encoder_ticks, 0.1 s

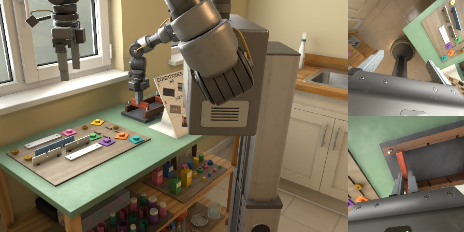R joints 78 84 -108 74 -60 7 -58, 329 -715 84, 0 0 -100, -65 -76 0, 11. L joints 150 -3 -134 104 -29 49 -161, 456 35 451, 0 0 -100, 0 -100 0, 110. Torso joints 869. Base. Camera 195 936 693, -3 -92 -38, -100 2 2
2932,3001,818,2885,1361,2128,1393,11,3758,2015,518,3229,1714,2604,221,110,869,0,0,2048

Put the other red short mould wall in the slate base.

2930,3001,818,2889,1363,2126,1397,0,3758,2015,518,3229,1714,2604,221,110,869,0,0,2048
